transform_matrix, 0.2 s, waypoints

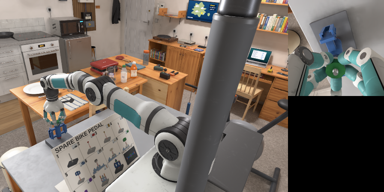R 811 9 1016, 0 0 -100, -28 96 0, 24, tips 0 -20 146, 18 -6 146, 12 15 147, -12 17 146, -20 -5 146. Base. Camera -124 456 1721, 52 -71 -47, -78 -62 7
matrix: -0.961 -0.278 -0.001 0.811 -0.278 0.961 0.001 0.009 0.000 0.001 -1.000 1.016; gripper: 0.024; thumb: 0.000 -0.020 0.146; index: 0.018 -0.006 0.146; middle: 0.012 0.015 0.147; ring: -0.012 0.017 0.146; little: -0.020 -0.005 0.146
base: 0.000 0.000 0.000

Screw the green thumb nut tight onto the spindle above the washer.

matrix: -0.985 0.170 -0.002 0.811 0.170 0.985 0.001 0.009 0.002 0.000 -1.000 1.017; gripper: 0.010; thumb: 0.000 -0.010 0.141; index: 0.005 -0.001 0.139; middle: 0.001 0.002 0.138; ring: -0.004 0.005 0.138; little: -0.005 -0.003 0.138
